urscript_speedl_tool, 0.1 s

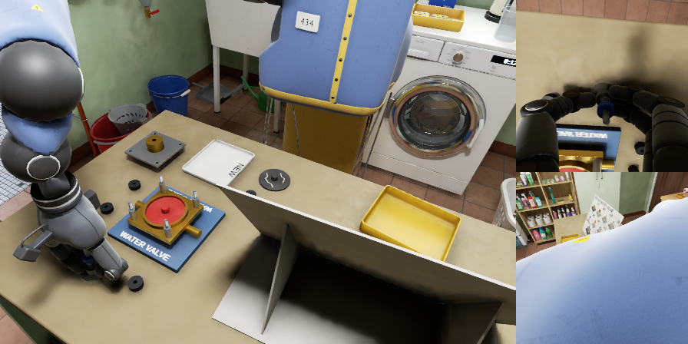R -272 546 351, 0 100 1, -88 0 47, 17, tips 0 -20 158, 15 19 159, -15 20 159. Camera 552, 2 66 75, 100 -3 0

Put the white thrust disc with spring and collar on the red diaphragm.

speedl(in_tool([0.000, 0.000, 0.000, 0.00, 0.00, 0.00]), a=5)
rq_move(254)
set_thumb([0.000, 0.015, 0.000])
set_index([0.000, -0.012, 0.001])
set_middle([0.000, 0.000, 0.000])
